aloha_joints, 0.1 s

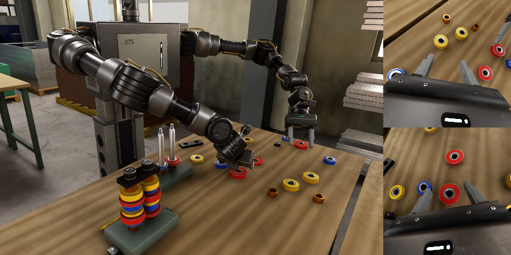R joints 83 0 -119 64 -21 38 -121, 526 117 51, -30 68 -67, 91 40 0, 78. L joints 83 60 -108 84 -21 20 -111, 628 360 92, 44 -60 -66, -80 -60 1, 62. Torso joints 757. Base. Camera 1010 -574 518, -67 64 -37, 68 73 2
[1.441, 1.039, -1.889, 1.468, -0.365, 0.351, -1.930, 0.56, 1.445, 0.008, -2.078, 1.111, -0.364, 0.659, -2.118, 0.71, 0.757, 0.000, 0.000, 0.000]

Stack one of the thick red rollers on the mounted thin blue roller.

[1.403, 1.006, -1.867, 1.285, -0.339, 0.393, -1.891, 0.56, 1.445, 0.009, -2.078, 1.112, -0.365, 0.659, -2.118, 0.71, 0.757, 0.000, 0.000, 0.000]
